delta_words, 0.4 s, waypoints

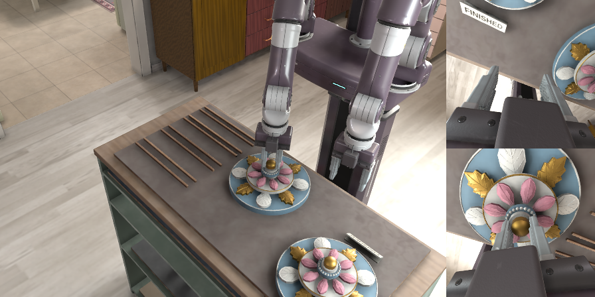R 137 862 925, 1 100 2, -98 0 22, 28. L 316 801 797, 0 100 0, -84 0 55, 67. Base. Camera 1834, 0 66 75, 100 0 0

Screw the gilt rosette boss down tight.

R up 1 near 1 cw 50 tipleft 1 close 6 L right 0 B500500500
